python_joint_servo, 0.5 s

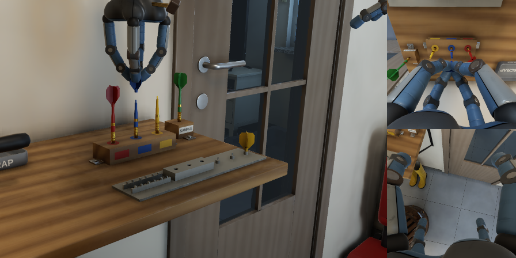R joints 39 -8 -13 118 30 -85 78, 591 -309 250, 56 31 -77, -5 -91 -40, 195, tips 0 -110 179, 109 0 179, 0 109 179, -109 0 179. L joints 25 32 -43 72 21 -96 -10, 740 234 174, 0 0 -100, -91 42 0, 2, tips 0 11 178, 11 0 178, 0 -11 178, -11 0 178. Torso joints 741. Base. Camera -262 566 363, 87 -41 -28, -41 -91 4
right.servo_j([0.677, -0.143, -0.231, 2.052, 0.522, -1.483, 1.365])
right.gripper.move(0.195)
right.move_thumb(0.000, -0.110, 0.179)
right.move_index(0.109, 0.000, 0.179)
right.move_middle(0.000, 0.109, 0.179)
right.move_ring(-0.109, 0.000, 0.179)
left.servo_j([0.442, 0.557, -0.744, 1.252, 0.370, -1.667, -0.169])
left.gripper.move(0.002)
left.move_thumb(0.000, 0.011, 0.178)
left.move_index(0.011, 0.000, 0.178)
left.move_middle(0.000, -0.011, 0.178)
left.move_ring(-0.011, 0.000, 0.178)
torso.move(0.741)
base.move(0.000, 0.000, 0.000)

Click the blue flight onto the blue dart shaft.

right.servo_j([0.677, -0.143, -0.231, 2.051, 0.522, -1.483, 1.365])
left.servo_j([0.448, 0.546, -0.746, 1.247, 0.363, -1.644, -0.177])
left.gripper.move(0.000)
left.move_thumb(0.000, -0.007, 0.167)
left.move_index(-0.016, 0.000, 0.159)
left.move_middle(0.000, 0.015, 0.159)
left.move_ring(0.016, 0.000, 0.159)
